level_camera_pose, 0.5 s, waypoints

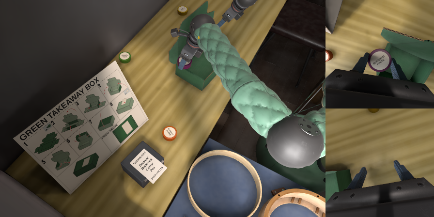R 308 880 1088, -30 90 32, 63 -7 77, 78. L 91 815 752, -22 97 13, 49 0 87, 59. Camera 976, 0 84 54, 100 0 0
R577720522470590532563493577078 L523704438478597513549500587059

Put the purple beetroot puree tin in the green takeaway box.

R569722547474593525563497578078 L542712464479597515559500581048
